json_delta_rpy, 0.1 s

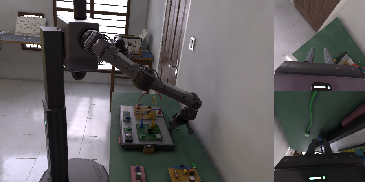R 492 -407 46, 11 61 -79, -97 -11 -22, 24. L 470 148 243, 47 -4 -88, 34 -91 23, 30. Base. Camera -307 -1315 768, 46 79 -40, 88 -47 9

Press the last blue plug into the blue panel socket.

{"right": {"position": {"x": 1.0, "y": -0.4, "z": -0.8}, "grip": 0.00}, "left": {"position": {"x": 1.2, "y": -0.4, "z": -0.6}}, "base": {"forward": -0.2, "left": 0.1, "turn_left": 0.0}}
